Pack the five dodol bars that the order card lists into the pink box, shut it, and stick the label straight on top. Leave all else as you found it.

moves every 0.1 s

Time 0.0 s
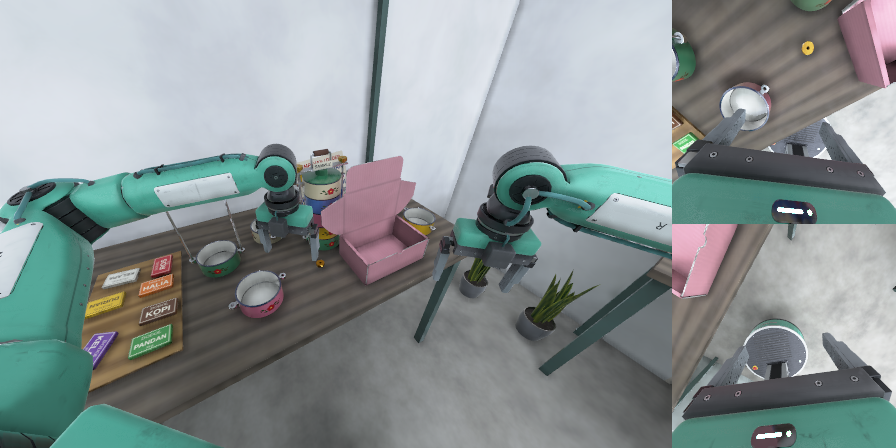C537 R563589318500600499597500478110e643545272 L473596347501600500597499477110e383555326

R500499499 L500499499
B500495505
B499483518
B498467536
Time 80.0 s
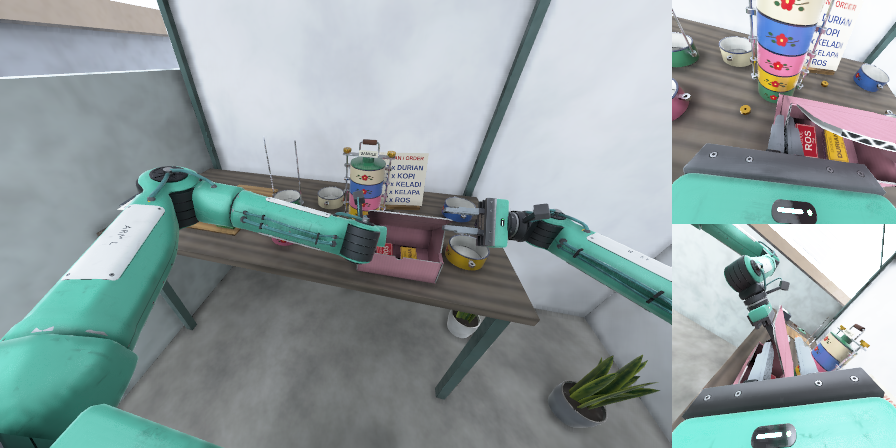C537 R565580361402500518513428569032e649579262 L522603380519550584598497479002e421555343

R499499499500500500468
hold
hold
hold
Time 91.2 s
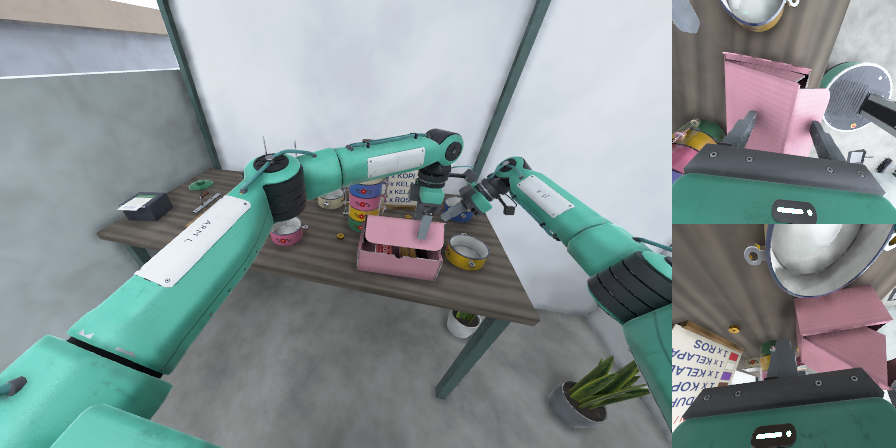C537 R586608399437576512481500402000e616571299 L557596370498600491481491402080e472547338

hold
hold
hold
R492505499
R485512500
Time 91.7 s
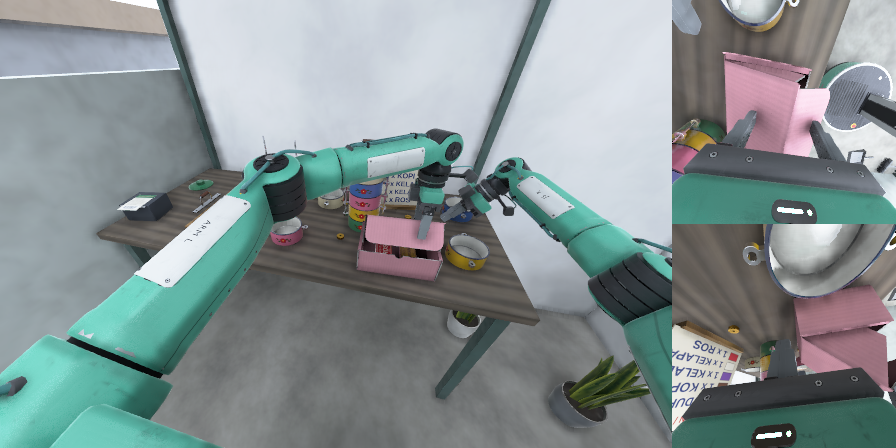C537 R585609399437576512481500402000e616572299 L557596370498600491481491402080e472547338

R480519501
R478522501500500499500
R478521499
R480516497500499500500 L499500500502500500492
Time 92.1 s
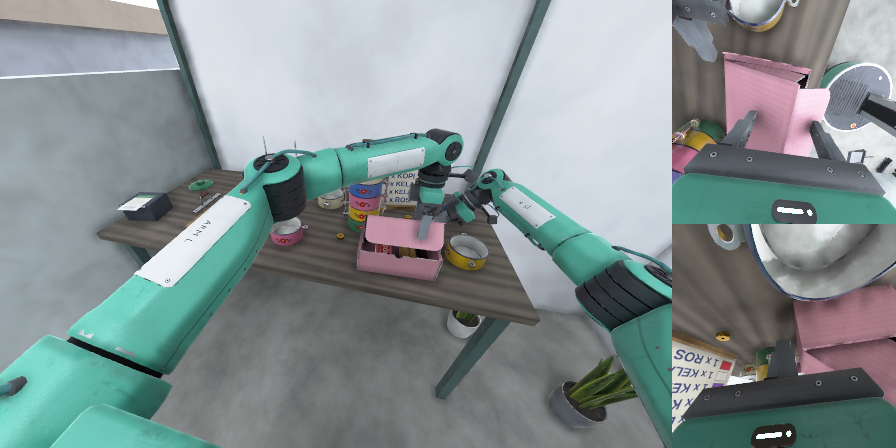C537 R576618400437577512482500402000e614577300 L557596370498600491481491402080e472547338

R488509494 L499503501507500499500
R494503491 L500506503513500497488
R498500493 L500507504517500496500e485493504
L500506504518500496492
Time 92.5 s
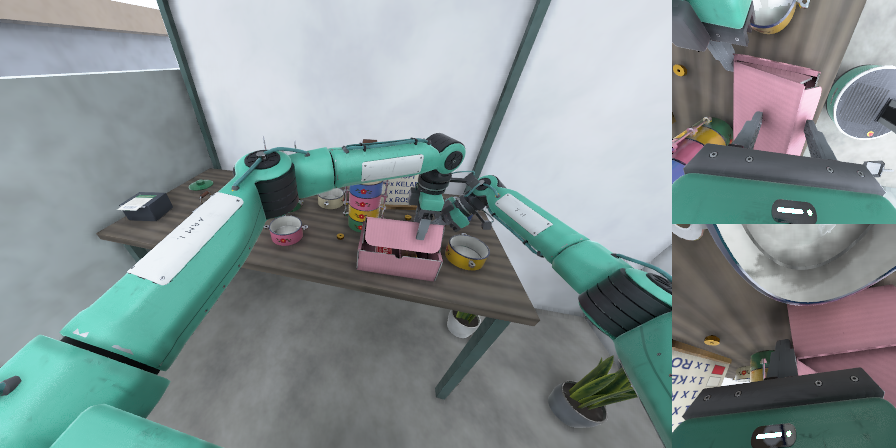C537 R573621398437577512482500402000e616579298 L557598372501600507481507402062e468545339

L500507503518500496500
L499508502517500497500
L499508500515500497500
L499508499512500498500
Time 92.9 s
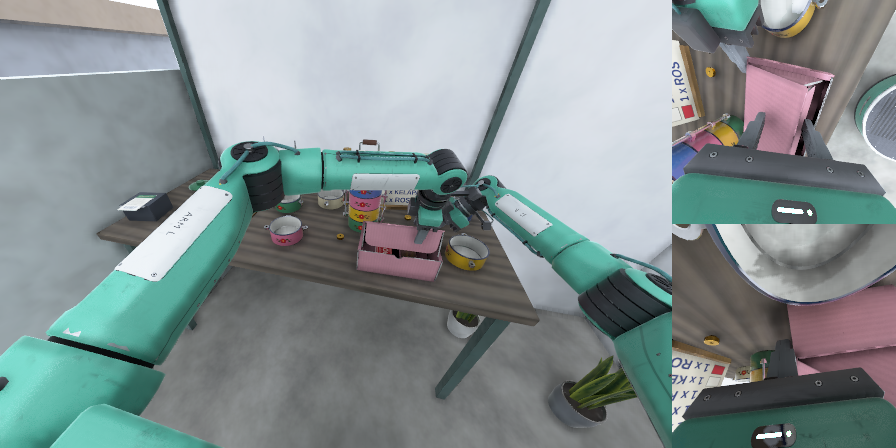C537 R573621398437577511482500402000e616579298 L558601372506595530482531407054e462543340

R498499498 L498508497510500498500
L498508497508500498500
L498508496507500498500e498499500
Re498497501 L498509495506500499503
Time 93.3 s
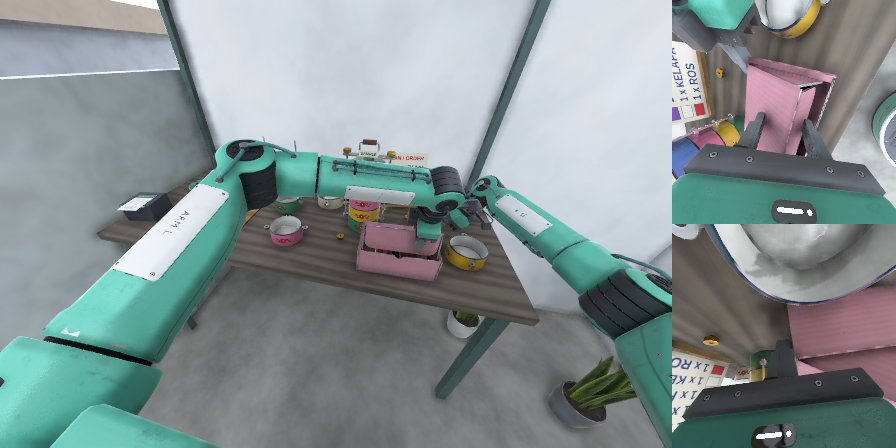C537 R573621397437577511482500402000e616579298 L557604371508591541483542411055e461542340

L498508495
L498507495497500501503
L498506495490500502500
L498504494484500503505
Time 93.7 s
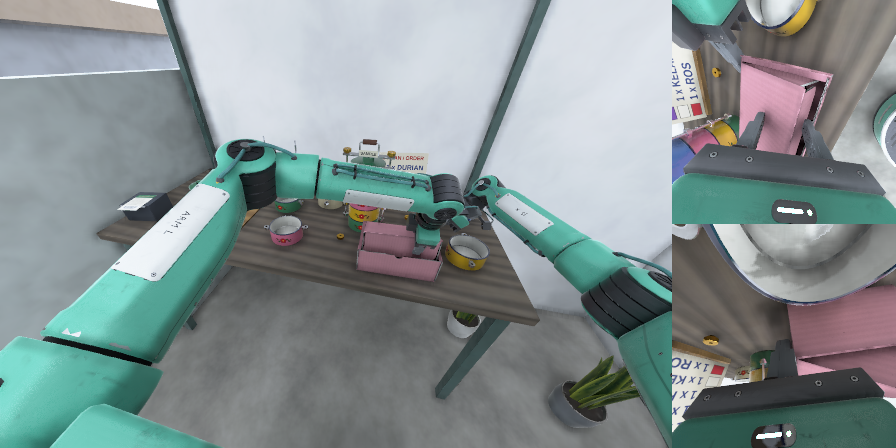C537 R573621397437577511482500402000e616578298 L557607369508592539482540410057e461543340

L498504494482500503500
L498504493481500503510
L498503493482500503500
L498501493484500503500
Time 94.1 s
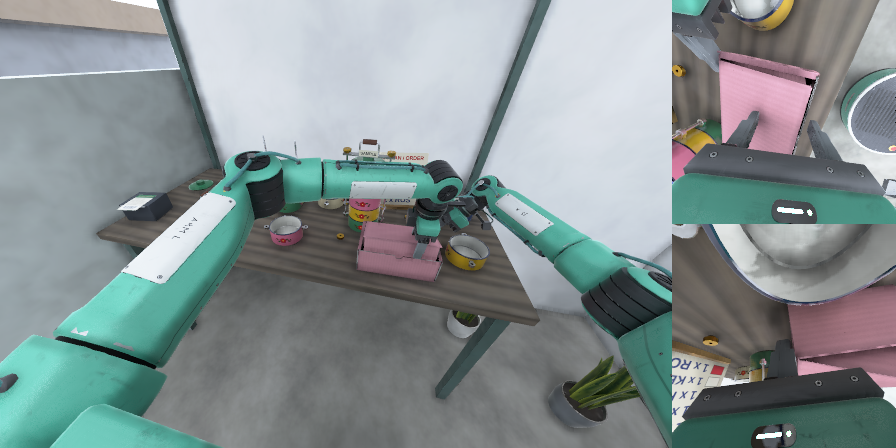C537 R573621397437577511482500402000e616578298 L557608367503599514481515403072e463548340

L498501494490500502500
hold
hold
hold
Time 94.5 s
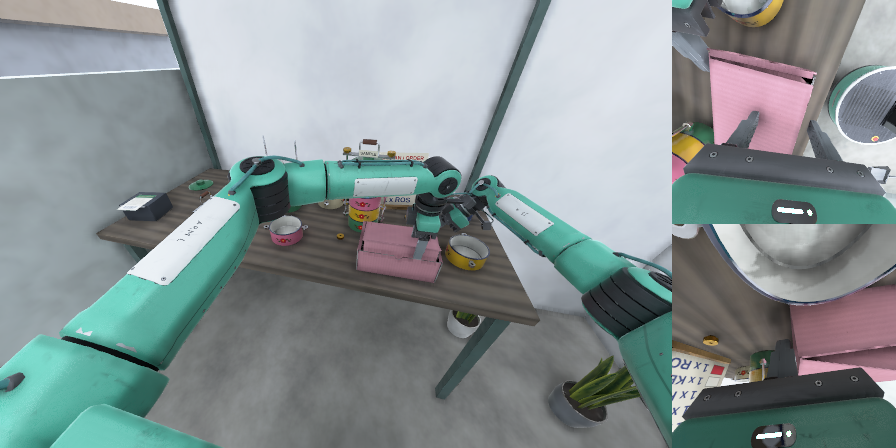C537 R573621397437577511482500402000e616578298 L556608366501600506481506402072e465550340

L499503497498501500500
L498505497497501501500
L498506496497501501500
L498506496e503504500
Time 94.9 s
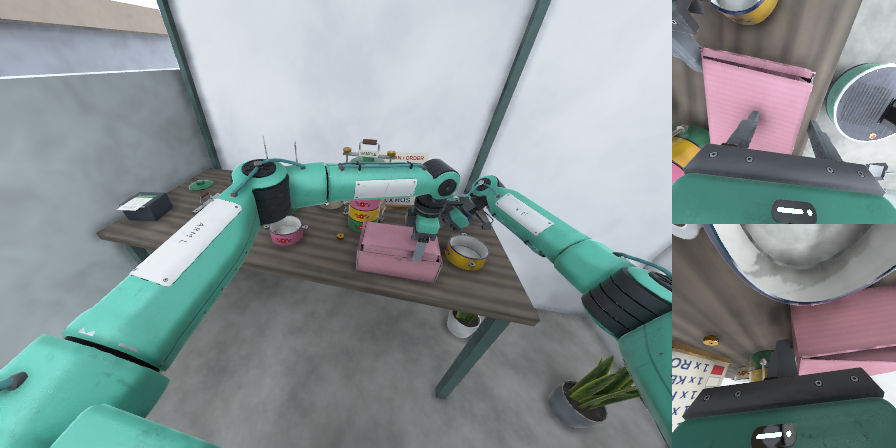C537 R573621397437577511482500402000e616578298 L556610365501600504480504402072e465551340

L498506496498501500500e503503500
L498505497497501500500
L499505497
L499506497498500501500
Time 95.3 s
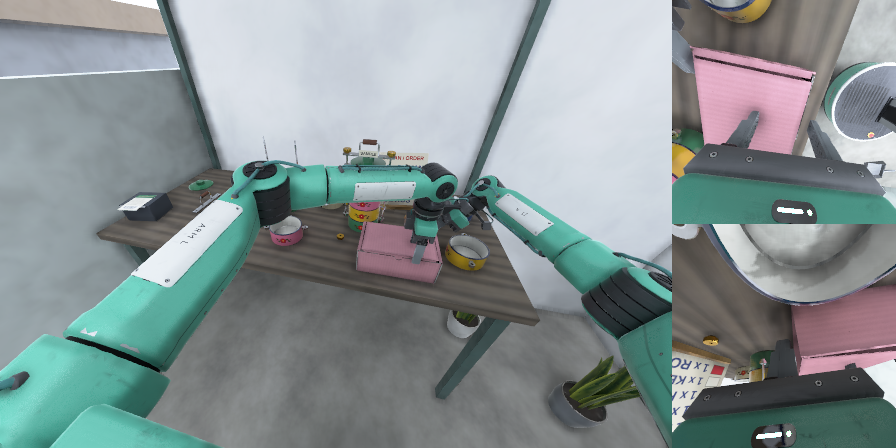C537 R573621397437577511482500402000e616578298 L556612364501600501479501402072e465552340

L499506497
L499506498
L499506498
L498505498
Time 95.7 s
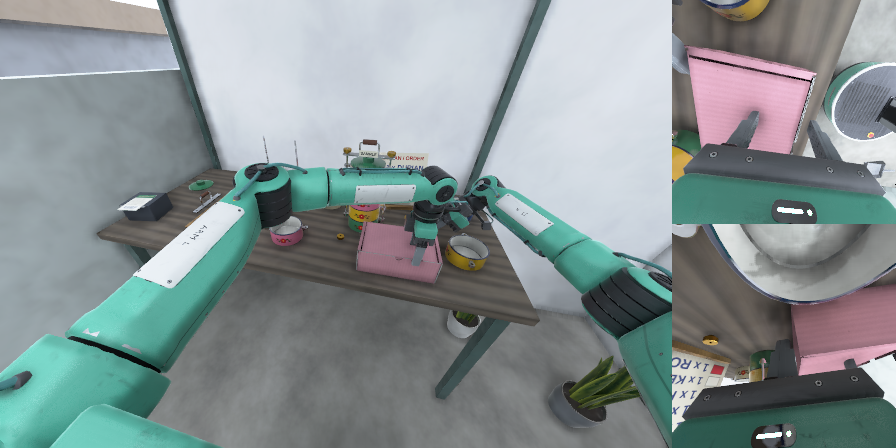C537 R573621397437577511482500402000e617578298 L556614365500600501479501402073e466553341

L499499500500500500500
L499499499499500500500
hold
hold
hold
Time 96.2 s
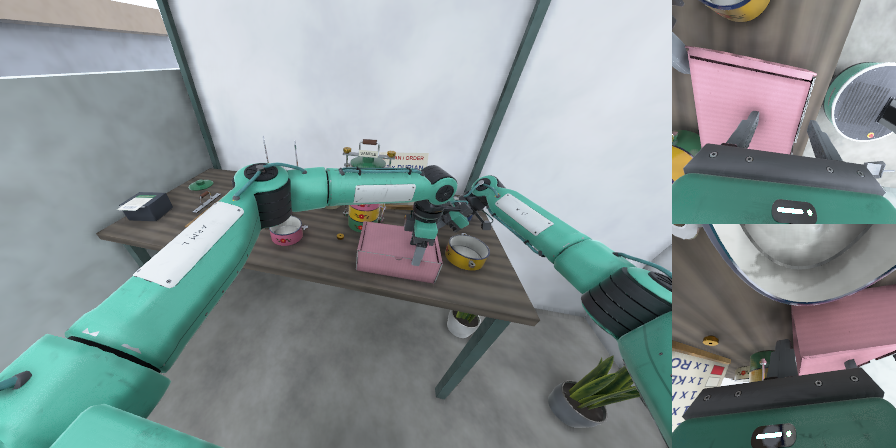C537 R573621397437577511482500402000e616578298 L556614364500600501479501402072e465553341

hold
R500498499 L498498498
R503495502 L498491498
R507490505 L499483499500501500460
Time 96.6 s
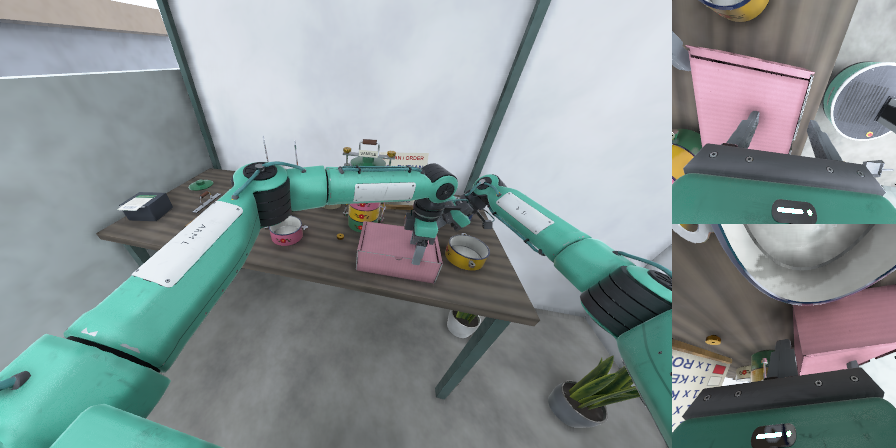C537 R574620398437577511482500402000e616577298 L556611364500600501479501402072e465552341

R513481503 L499476500502502499460
R520473498 L499474501506503498460
R522471492500502498500 L497478502510504497481
R520473487499504495500 L497483502514506496500e486483500
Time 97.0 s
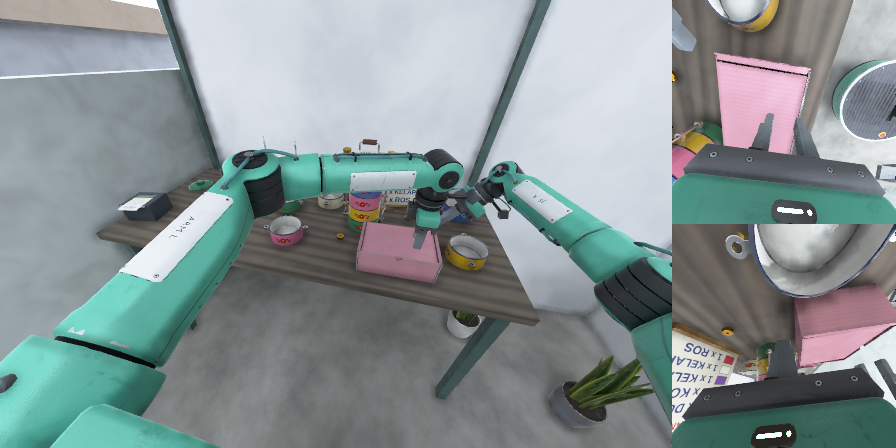C537 R583609397438578512480500402000e618572297 L555602365504599511474512404030e462547340

R512481476499506492500 L494487503516506496500
R503488466499508491500 L492488503516506496500
R498494460498509490500 L490490502516507496500
R495496459498509490500 L490490502516507495500
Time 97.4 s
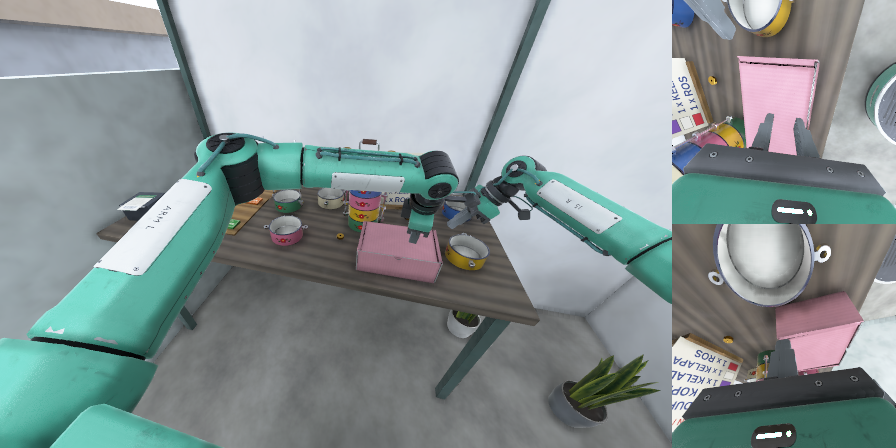C537 R585605383452586517469502405000e633568285 L552598366512593534467536413030e454540341

R496495459498509490500 L489491503515507495500
R498493460498510490500 L490489503515507495500
R498492460498509489500 L491488502516506496500
R498493459498509489500 L492487502516506496500
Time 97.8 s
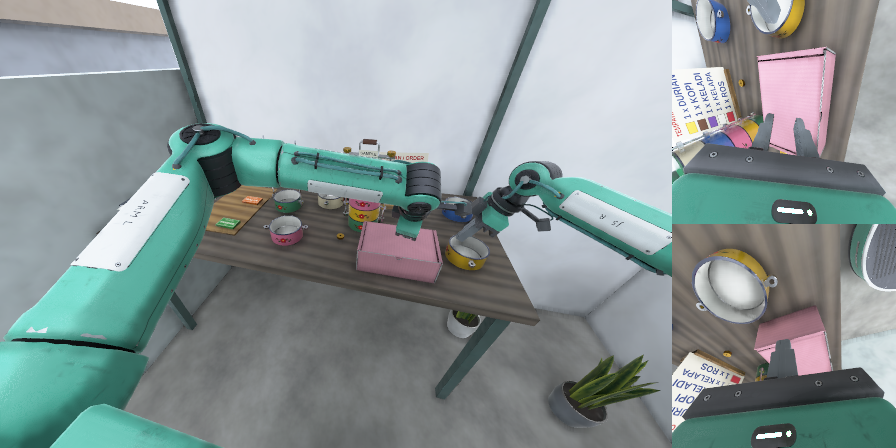C537 R584602366469593521456506410000e643564273 L549593368522582553462558428030e445536341

R498492460498509490500e512485482 L493487502515507496500e484493499
R498493462497509490500 L493488501514506496500e485494499
R498494468498507492500 L494490500511505496500e488496499
R498496478498505494500 L495493500508503497500
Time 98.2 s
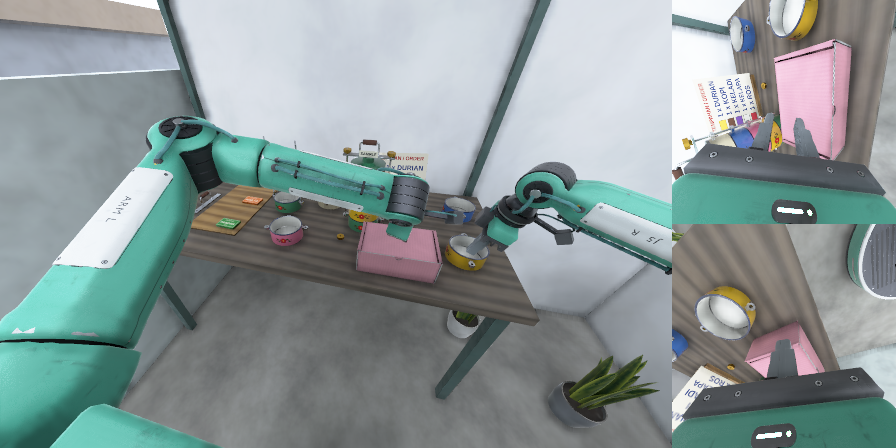C537 R584601351484596522447510416000e648558266 L546589369531569565460572443030e439533340

R499497488 L497496501504502499500
hold
hold
hold
hold
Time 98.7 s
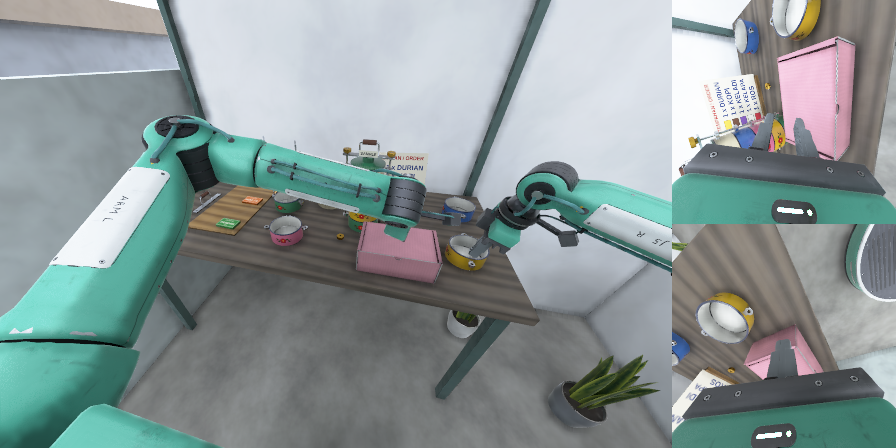C537 R584600350485597521446510416000e648557265 L546589369532568566460573445030e437533340

hold
L499499499 B501502502
B504508509
B508516520
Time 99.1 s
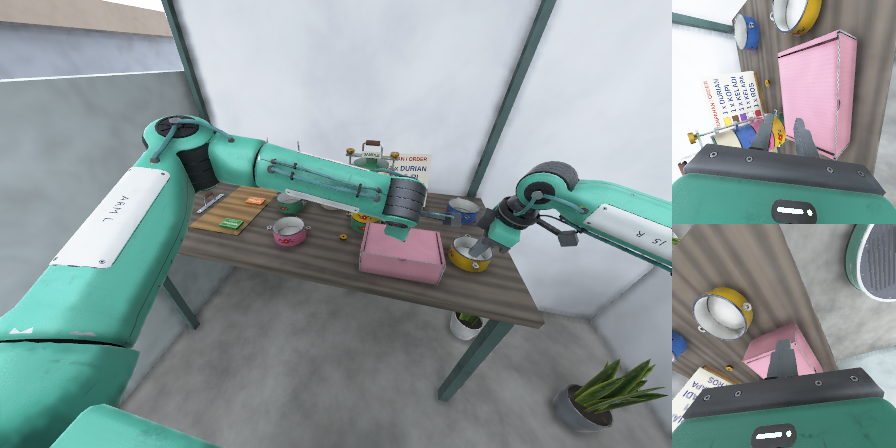C537 R583600350485597521446510416000e648557264 L546588369532568566460573445030e438533341

B512525531
B516534540
B519542548
B521548556
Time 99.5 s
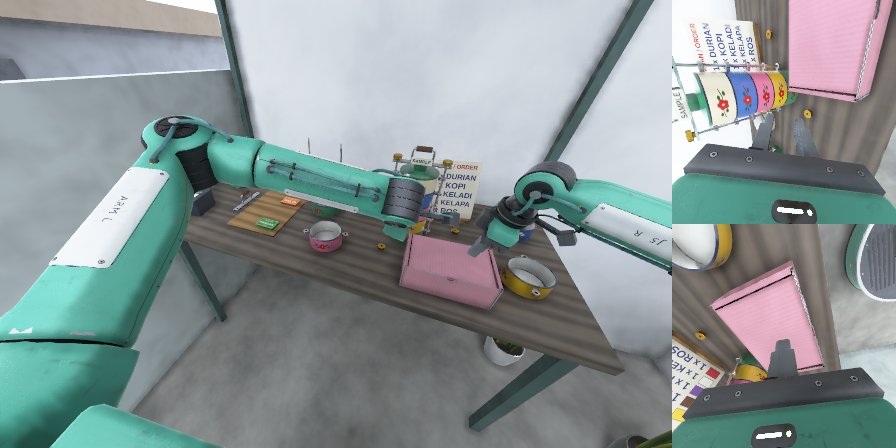C537 R583600350485597520446509416000e651557261 L546589369532568566460573445030e441533340

B523553563
B525558569
B527561573
B527564576
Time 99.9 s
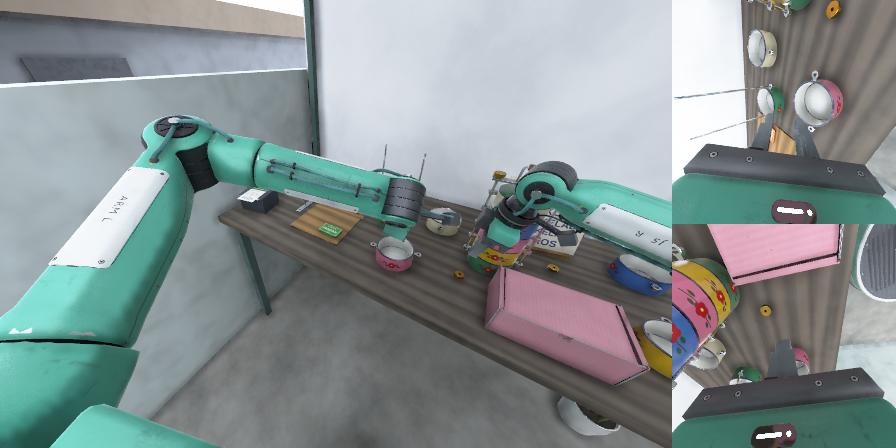C537 R584600350485597520446509416000e652557258 L546589369532568566460573445030e443533339

B527564575
B527564575
B527562573
B525559570
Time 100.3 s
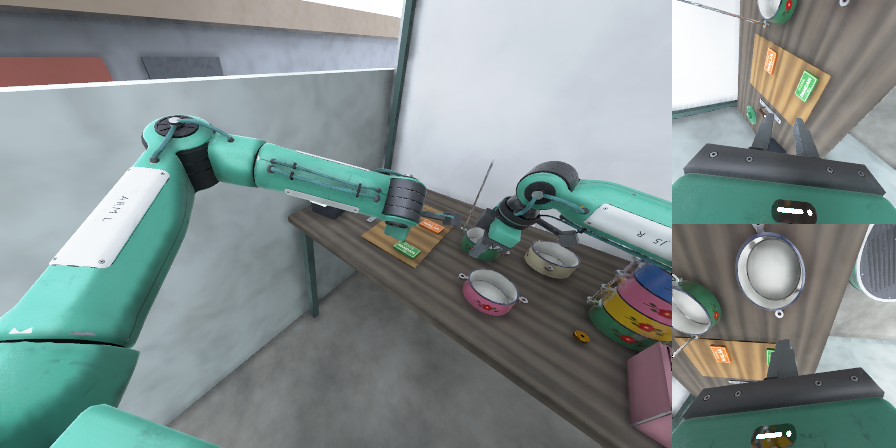C537 R584600349485597520446509416000e652557258 L546588368532568566460573445030e443533339

B524555565
B522549558
B519542550
B515535542
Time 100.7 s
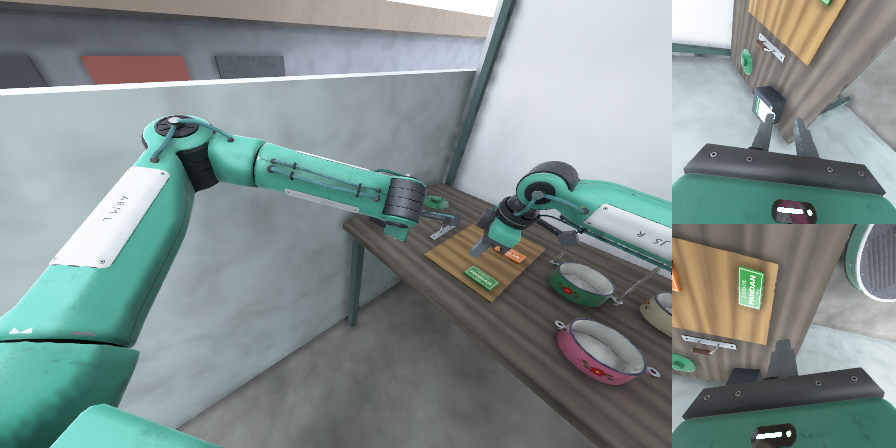C537 R584600349486597520446509416000e651557261 L546589368533568566460573445030e441533339

B512526532
B509518522
B505509512
hold
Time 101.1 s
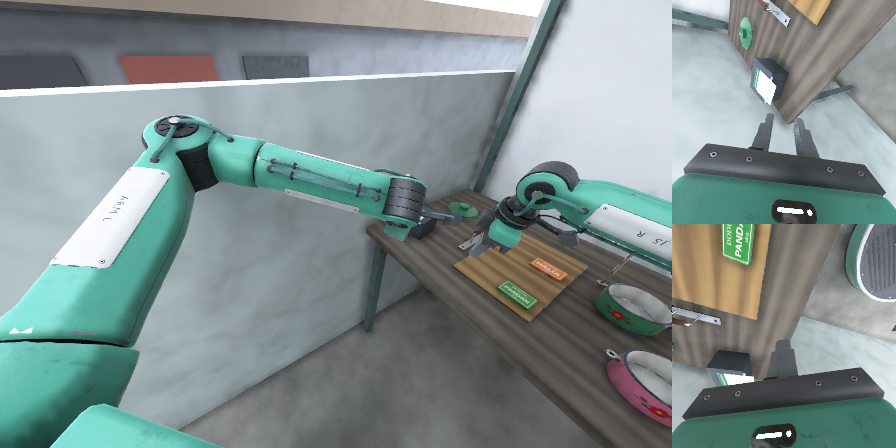C537 R584600349486597520446510416000e649557264 L546589368533568566460573445030e438533340

hold
hold
hold
hold
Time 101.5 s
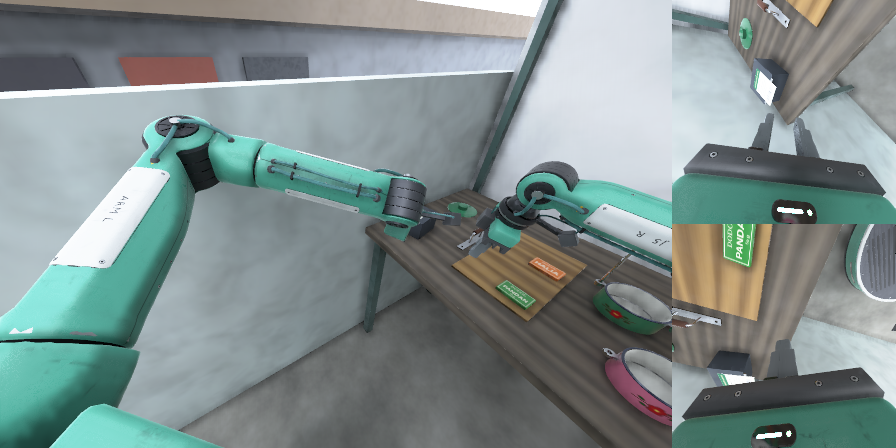C537 R584600350485597520446510416000e648557265 L546588369532568566460573445030e437533340

hold
hold
L499499500
L501501507502501499500
L503504515505502499500
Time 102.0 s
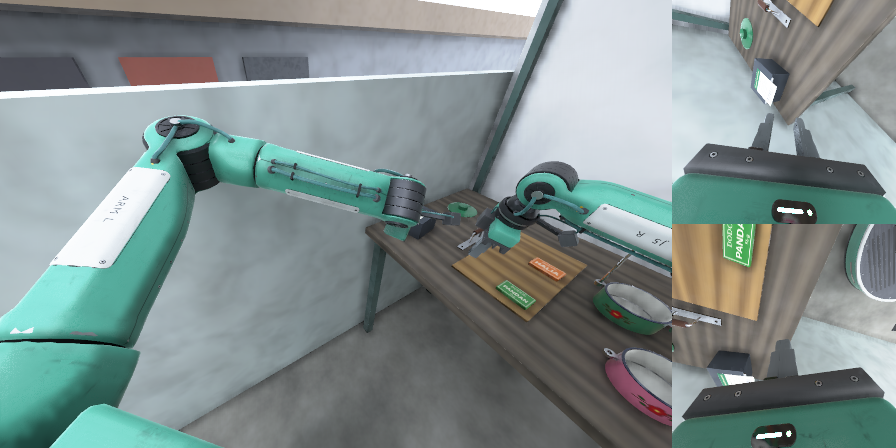C537 R584600350485597521446510416000e648557265 L547589370533567567460574446030e437534341

L507507527508504498500
L510509536511505497500
L511511541513505496500e504521505
L512511543513506496500e505522505
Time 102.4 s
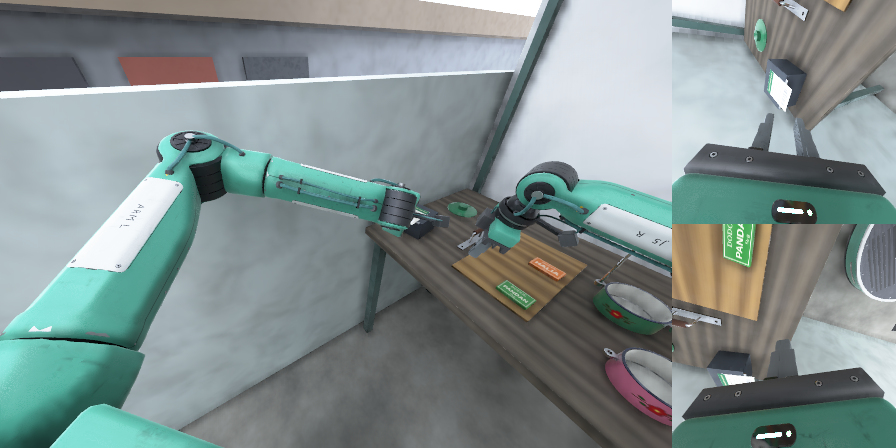C537 R584600350485597520446510416000e648557265 L551593384539555573460582459030e438540342

L512511542513506496500e506525505
L511510539513506496500e506524504
L508508529510504497500
L505504520507503497500
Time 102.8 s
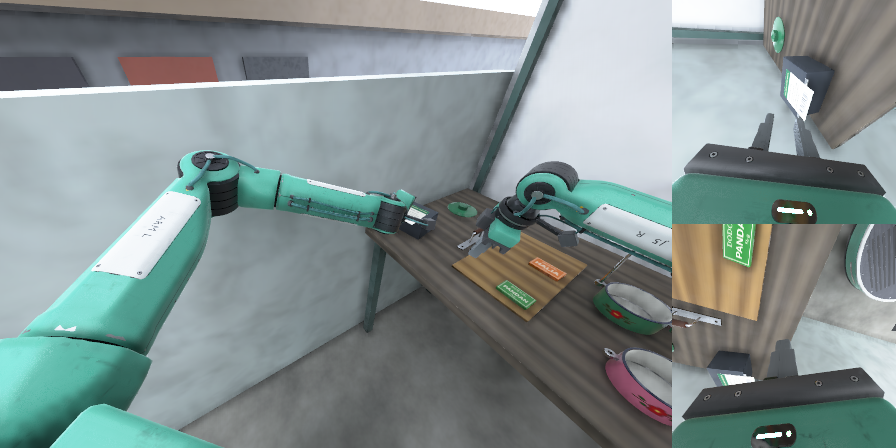C537 R584600350485597520446510416000e648557265 L556598401547541578461589477030e441549343

L502501509
hold
hold
hold
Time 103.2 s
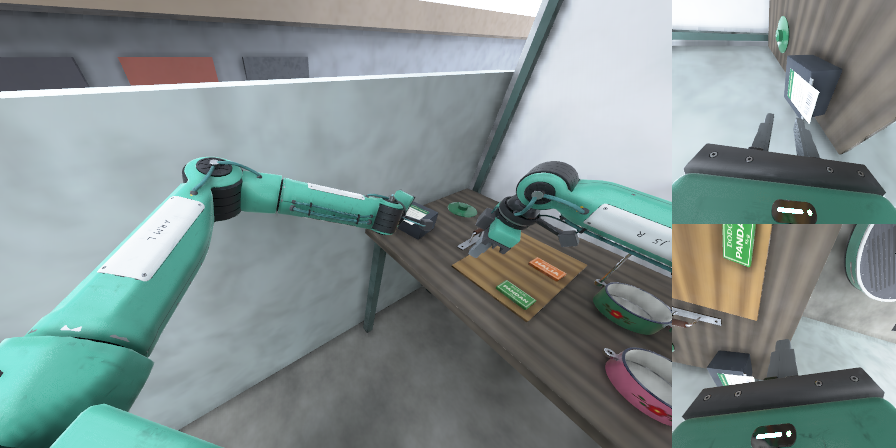C537 R584600350485597521446510416000e648557265 L556598403549537579463591480030e441551344

L500506499501497499504
L501514499502493498500
L502523497502490497500
L502527497503488496500
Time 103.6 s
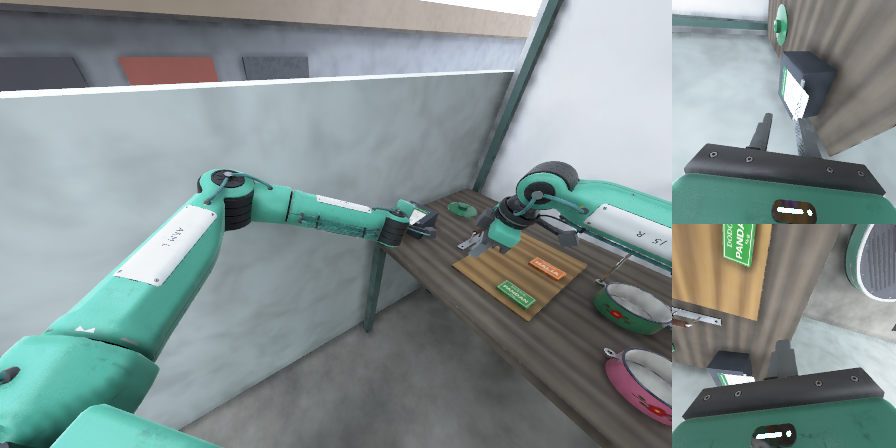C537 R584600350485597520446510416000e648557265 L557606403541534584468592478034e445557344

L503527501503488496500
L504523505502490497500e525521497
L505514511501493498500
L505506515501497499500
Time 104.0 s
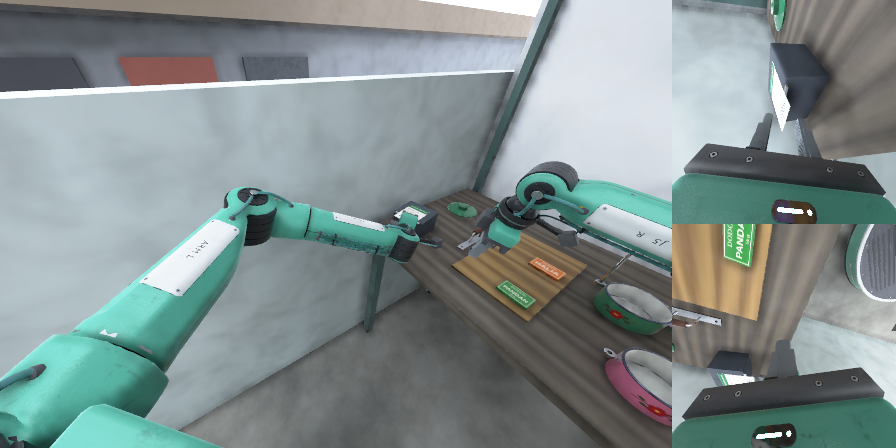C537 R584600350485597521446510416000e648557265 L559614407531531590474594477034e454567343

L504501516
L504499514500500500466
L502497509
L501496503
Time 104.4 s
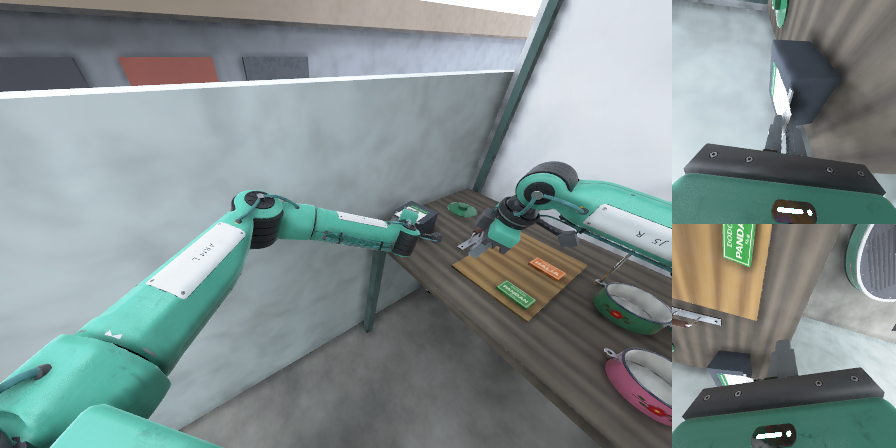C537 R584600350485597520446510416000e648557265 L561614412531530590474594477002e457568343

L499496499
hold
hold
L498493498
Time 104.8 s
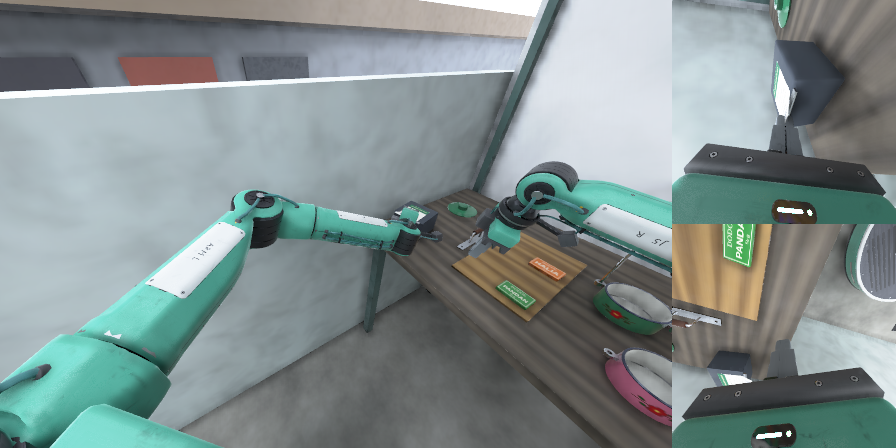C537 R584600350485597520446510416000e648557265 L561614412531530590475594477000e457568343

L498485498
L499477499
L499474499
Re499501502 L499467500e499480500
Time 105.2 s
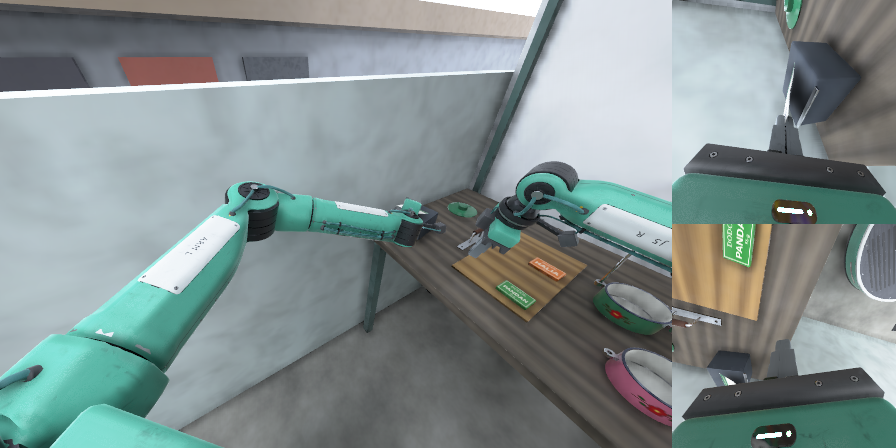C537 R584600350485597520446510416000e648557265 L561604412531531590474594477000e456564343

L498462498e498476500
L495463485501498499500
L491468470502496499500
L488478458502495499500
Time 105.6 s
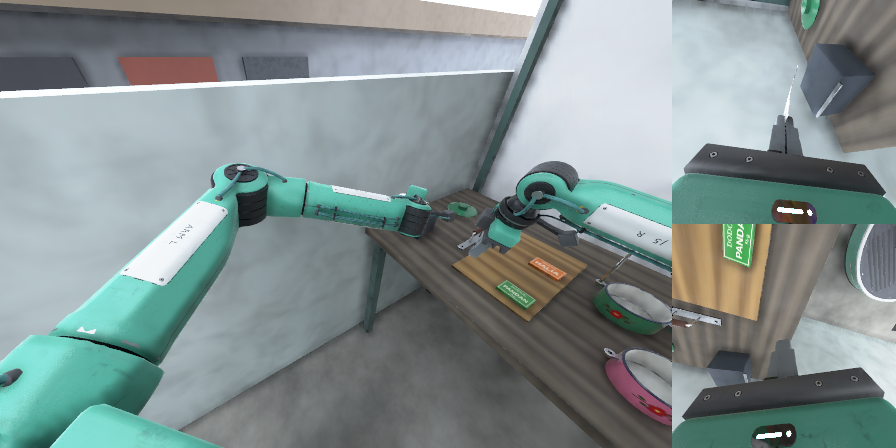C537 R584600350485597520446510416000e648557265 L559590403528529592476594478000e453554343

L486484451502494498500e494491500
L485487449502494498500e499490499
L486485452502494498500e501491499
L489487461502495499500e502494499
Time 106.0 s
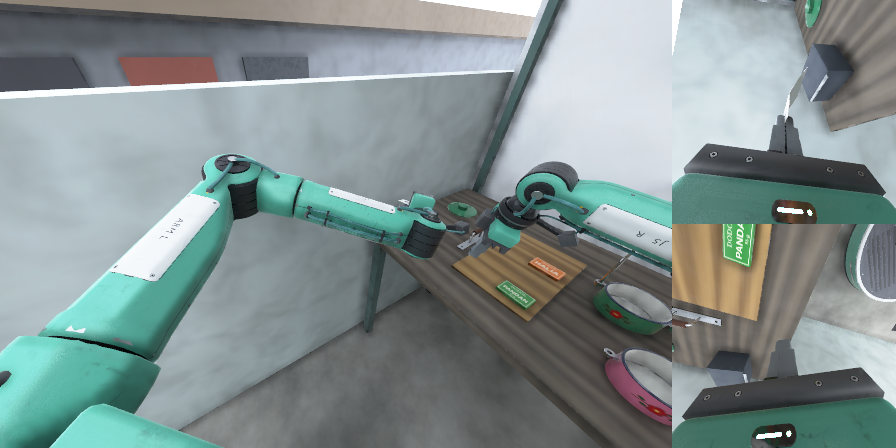C537 R584600350485597520446510416000e648558265 L553584383522526594480596479000e451550343

L492491473501497499500e503496499
L496496486
L498498495500499500500
hold
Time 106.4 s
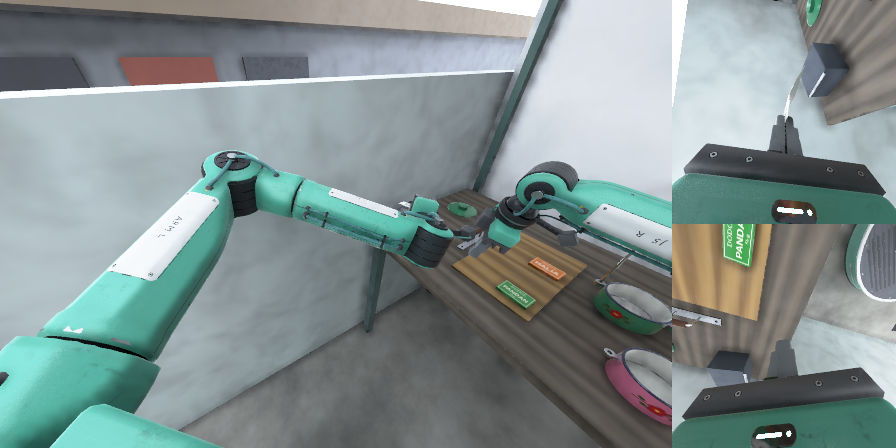C537 R584600350485597520446510416000e648557265 L552583378520525595481596479000e452548343

hold
hold
B497497498
B493492494
L500498498 B488485489
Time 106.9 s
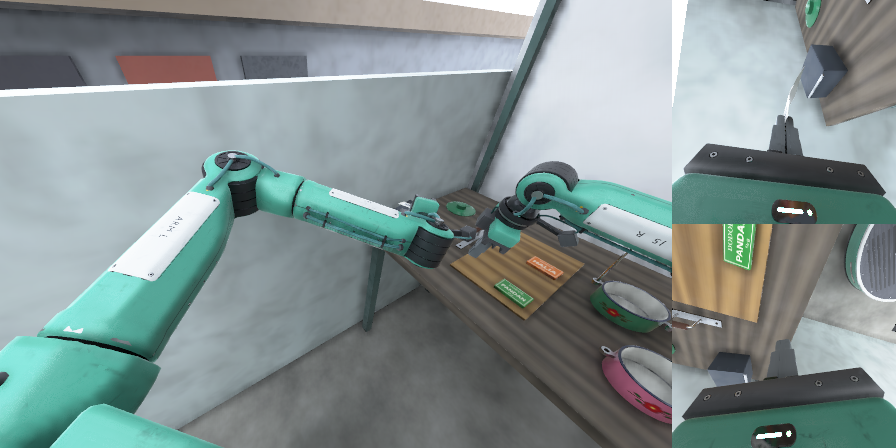C537 R584600349486597520446509416000e649557264 L552583378520525595481596478000e453548342

B483480484
B477474479
B472469475
B468464472
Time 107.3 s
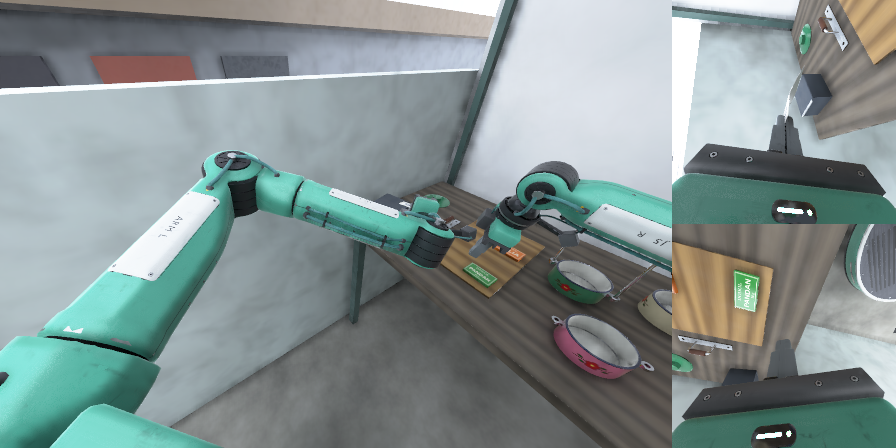C537 R584600349486597520446510416000e649557264 L552583378520525595481596478000e453548342

B465460469
B461457465
B458454462
B455451460
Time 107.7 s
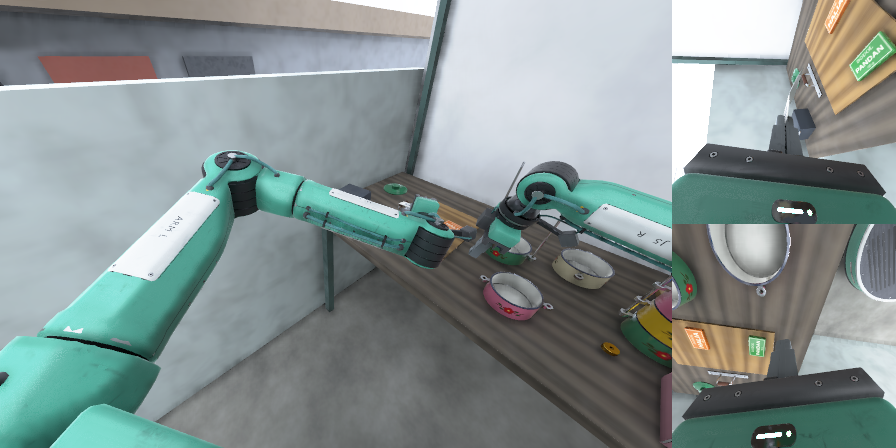C537 R584600349485597520446509416000e648557264 L552583378520525595481596478000e452548342

B454448459
B452447457
B451446456
B451446456
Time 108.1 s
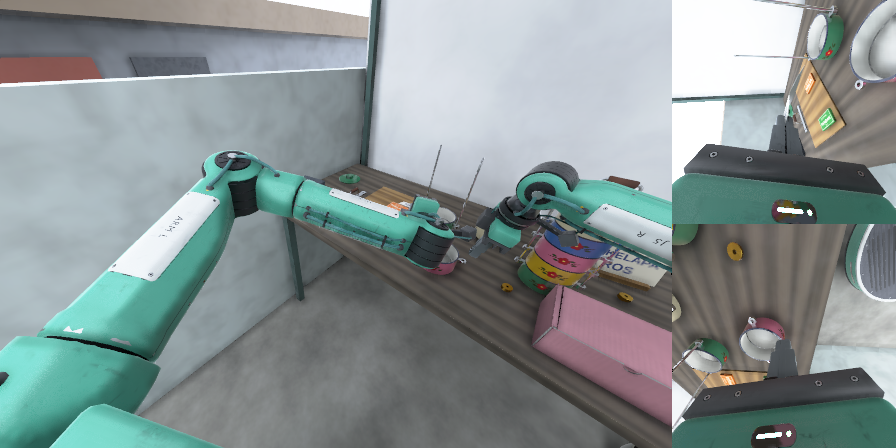C537 R584600349485597520446509416000e648557265 L552583378519525595481596479000e452548342

B451447457
B453448458
B454449459
B457452461
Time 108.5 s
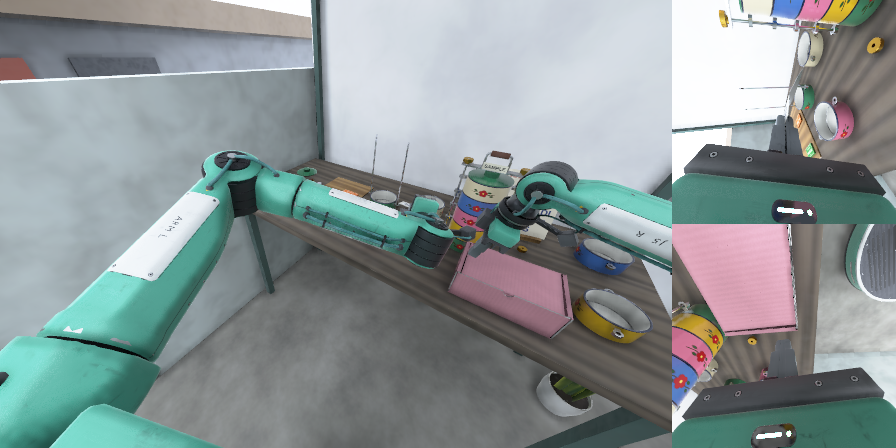C537 R584600350485597521446510416000e648557265 L552583378519525595481596479000e452548343

B459455464
B463458466
B467463470
B471468474
